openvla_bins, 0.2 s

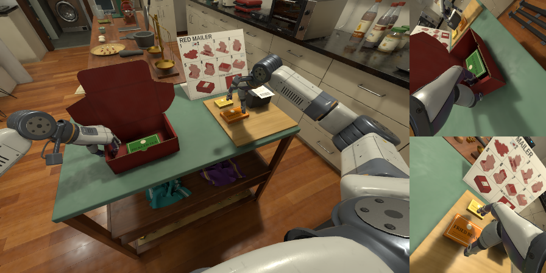R 139 -144 733, 0 69 72, -45 -64 62, 96, tips 15 -9 124, 24 102 125, 6 102 125, -10 40 66, -22 39 60. L -336 61 584, -12 60 79, -83 37 -41, 5, tips 14 -39 123, 23 -58 125, 6 -60 125, -10 -43 56, -22 -42 51. Base. Camera 1289, 0 -69 -72

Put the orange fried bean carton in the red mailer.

128 133 133 128 128 128 255 128 128 128 128 128 128 128 128 128 128 128 128 128 128 128 128 128 128 128 128 128 0 128 128 128 128 128 128 128 128 128 128 128 128 128 128 128 128 128 128
